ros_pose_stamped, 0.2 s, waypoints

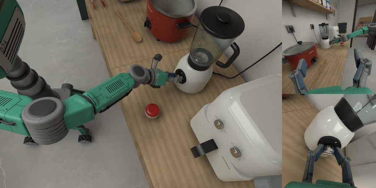R 812 -148 89, 90 23 -38, 41 -77 49, 33. L 410 322 279, 68 -73 -7, -72 -68 14, 116. Base. Camera 583 -573 740, 8 46 -88, 100 -5 7
right_pose: {position: {x: 0.8115, y: -0.1476, z: 0.0895}, orientation: {x: 0.763, y: 0.327, z: 0.551, w: 0.083}}
right_gripper: {position: 0.0326}
left_pose: {position: {x: 0.4104, y: 0.3216, z: 0.2788}, orientation: {x: 0.689, y: -0.246, z: 0.605, w: 0.314}}
left_gripper: {position: 0.1160}
base: {forward: 0.0000, left: 0.0000, turn_left: 0.000}

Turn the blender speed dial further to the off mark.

right_pose: {position: {x: 0.8111, y: -0.1475, z: 0.0900}, orientation: {x: 0.763, y: 0.327, z: 0.551, w: 0.083}}
right_gripper: {position: 0.0177}
left_pose: {position: {x: 0.4103, y: 0.3217, z: 0.2788}, orientation: {x: 0.690, y: -0.246, z: 0.605, w: 0.314}}
